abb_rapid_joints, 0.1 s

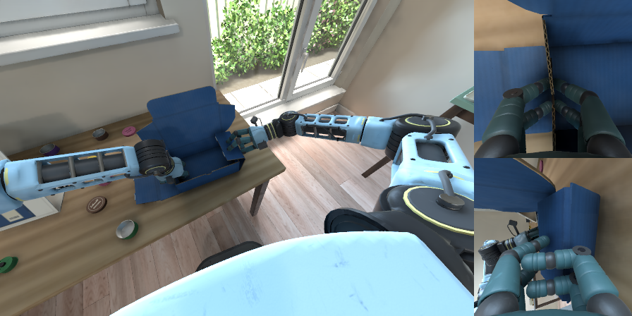R joints 64 66 -91 97 -20 44 -106, 469 -136 78, 14 93 -34, 2 -34 -94, 0, tips 19 -12 129, 19 -21 85, -19 -22 84, -19 -19 131. L joints 91 34 -111 113 -118 68 -3, 462 85 21, 33 -2 -94, -2 -100 1, 0, tips 18 5 130, 19 -9 130, -19 -7 123, -19 7 128. Torso joints 587. Base. Head -20 55. Camera 117 -27 536, 53 -20 -82, -35 -94 0
T_ROB_R: MoveAbsJ [64.1,65.9,-90.6,97.3,-19.8,43.9,-106.4], vmax, fine, tool0;
T_ROB_R: g_MoveTo 0.0;
T_ROB_R: Set_thumb [19.4,-12.1,129.3];
T_ROB_R: Set_index [18.6,-21.2,84.8];
T_ROB_R: Set_middle [-18.6,-21.6,84.2];
T_ROB_R: Set_ring [-18.6,-19.4,131.1];
T_ROB_L: MoveAbsJ [91.1,33.9,-110.7,113.1,-117.6,68.1,-3.4], vmax, fine, tool0;
T_ROB_L: g_MoveTo 0.0;
T_ROB_L: Set_thumb [18.1,5.2,129.9];
T_ROB_L: Set_index [18.6,-8.7,130.4];
T_ROB_L: Set_middle [-18.6,-6.8,122.9];
T_ROB_L: Set_ring [-18.6,7.1,127.6];
Set_torso [587.2];
Set_base [0.0,0.0,0.0];
Set_head [-20.3,55.3];

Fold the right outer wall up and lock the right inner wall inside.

T_ROB_R: MoveAbsJ [73.7,65.2,-97.7,102.5,-35.8,37.8,-90.9], vmax, fine, tool0;
T_ROB_R: Set_thumb [19.0,-12.4,129.8];
T_ROB_R: Set_index [18.6,-21.3,85.2];
T_ROB_R: Set_middle [-18.6,-20.6,85.2];
T_ROB_R: Set_ring [-18.6,-19.0,131.2];
T_ROB_L: MoveAbsJ [90.3,33.3,-111.6,112.5,-119.3,67.7,-2.6], vmax, fine, tool0;
T_ROB_L: Set_thumb [17.5,-6.7,123.6];
T_ROB_L: Set_index [18.6,3.9,124.8];
T_ROB_L: Set_middle [-18.6,3.4,116.9];
T_ROB_L: Set_ring [-18.6,9.3,130.9];
Set_torso [586.2];
Set_base [-0.1,0.1,0.0];
